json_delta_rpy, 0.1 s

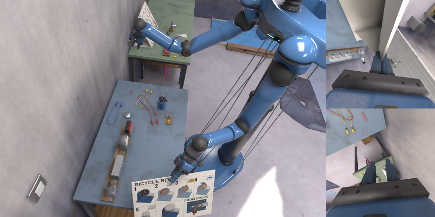R 672 -428 414, 9 -41 -91, 89 -37 26, 29. L 549 450 254, 57 42 -71, -1 87 50, 7. Base. Camera 725 835 1281, -14 -62 -77, -99 14 7

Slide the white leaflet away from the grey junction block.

{"left": {"position": {"x": 0.3, "y": 0.1, "z": 0.0}, "grip": 0.38}}
